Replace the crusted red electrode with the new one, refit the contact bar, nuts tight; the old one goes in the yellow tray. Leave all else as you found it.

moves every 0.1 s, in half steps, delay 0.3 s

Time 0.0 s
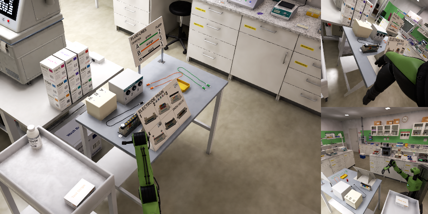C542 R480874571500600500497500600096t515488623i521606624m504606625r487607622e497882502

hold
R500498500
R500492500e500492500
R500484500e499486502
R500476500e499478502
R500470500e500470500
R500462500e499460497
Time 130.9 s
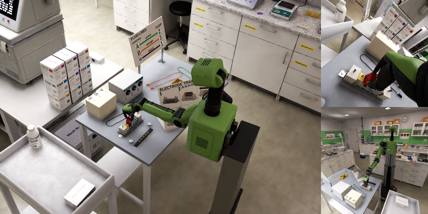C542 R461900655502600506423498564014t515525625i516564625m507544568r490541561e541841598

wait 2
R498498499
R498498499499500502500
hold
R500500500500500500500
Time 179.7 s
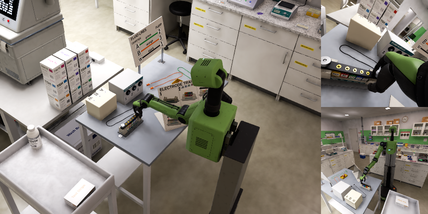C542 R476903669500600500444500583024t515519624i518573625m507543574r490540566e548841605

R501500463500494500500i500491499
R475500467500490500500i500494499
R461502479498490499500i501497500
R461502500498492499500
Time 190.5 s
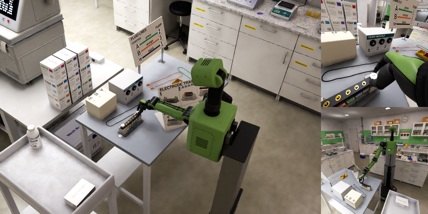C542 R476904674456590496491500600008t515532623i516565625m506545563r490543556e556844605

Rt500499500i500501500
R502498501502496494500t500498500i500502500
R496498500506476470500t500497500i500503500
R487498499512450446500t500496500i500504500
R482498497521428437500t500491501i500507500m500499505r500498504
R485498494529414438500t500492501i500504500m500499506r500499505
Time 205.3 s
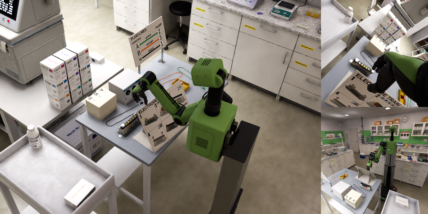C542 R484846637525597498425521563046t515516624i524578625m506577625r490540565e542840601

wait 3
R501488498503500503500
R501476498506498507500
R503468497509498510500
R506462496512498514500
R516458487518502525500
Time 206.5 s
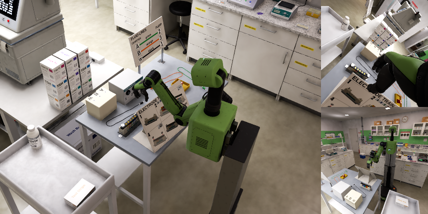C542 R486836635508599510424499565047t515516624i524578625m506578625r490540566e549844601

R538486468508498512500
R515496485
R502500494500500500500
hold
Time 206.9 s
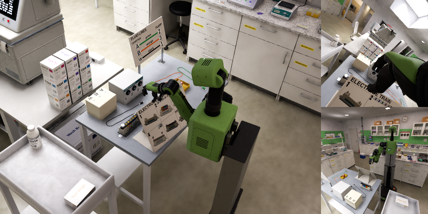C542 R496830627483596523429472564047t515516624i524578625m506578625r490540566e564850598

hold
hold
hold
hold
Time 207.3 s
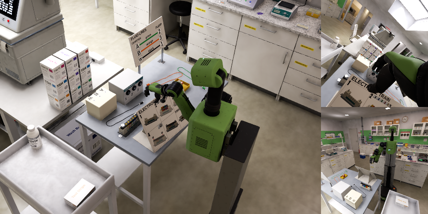C542 R498829625481595525429469563047t515516624i524578625m506578625r490540566e567850598

hold
hold
R500500500
hold
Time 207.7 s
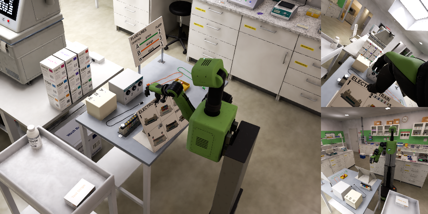C542 R498829625481595524429470563047t515516624i524578625m506578625r490540566e567850597

hold
hold
hold
hold
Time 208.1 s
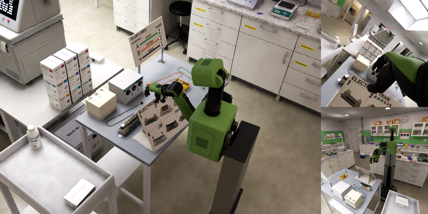C542 R498829625481595524429470563047t515516624i524578625m506578625r490540566e567850598

hold
hold
hold
hold
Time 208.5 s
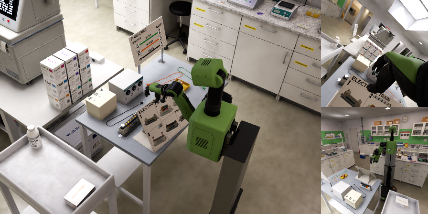C542 R498829626481595524429470563047t515516624i524578625m506578625r490540566e567850598

hold
hold
hold
hold
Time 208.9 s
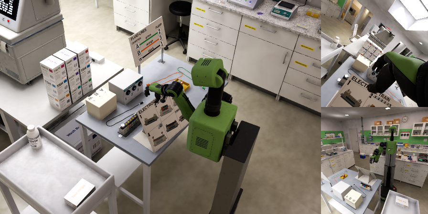C542 R498829626481595524429470563047t515516624i524578625m506578625r490540566e567850598

done
